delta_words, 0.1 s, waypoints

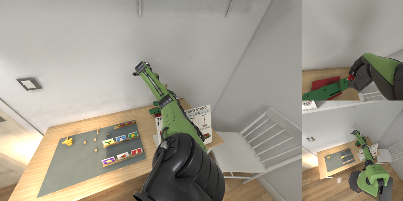R 33 416 705, 28 96 -3, 45 -11 89, 13, tips 14 32 124, 24 61 125, 6 59 125, -11 43 55. Base. Head -60 39. Camera 740, 0 63 78, 100 0 0

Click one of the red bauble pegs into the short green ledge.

R right 30 down 10 ccw 1 close 13t501511497i499493498m500495499r500500500 B500500500 E500500
